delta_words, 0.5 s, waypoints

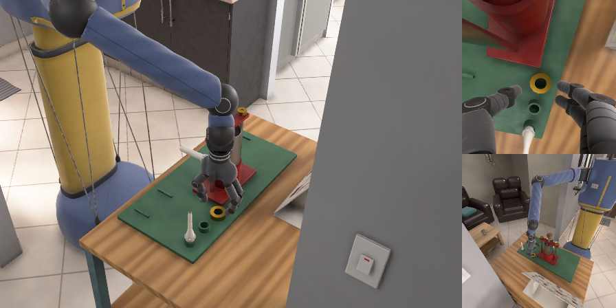R 8 1093 1114, -1 100 0, 90 1 -43, 65, tips 0 -45 176, 15 43 178, -15 43 178. Base. Camera 2030, 3 63 78, 100 -5 0

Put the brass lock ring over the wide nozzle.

R right 4 down 41 away 3 tipright 1 open 1t500500500i500500500m500500500 B500500500
